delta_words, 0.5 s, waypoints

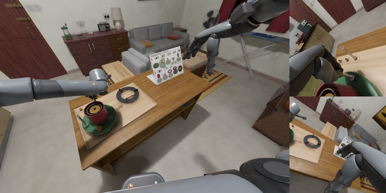R 195 174 336, 0 100 1, -36 -1 93, 96, tips 17 -13 122, 29 106 123, 6 107 125, -18 107 121. L -349 488 457, -7 99 -9, 93 3 -36, 0, tips 16 -39 123, 23 -47 124, 6 -57 124, -14 -43 56. Camera 660, 0 73 69, 100 0 0

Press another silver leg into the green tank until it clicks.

R left 2 down 1 away 3 tipaway 0 L left 1 down 26 near 1 tipnear 1t506465481i499518491m500519491r500500500
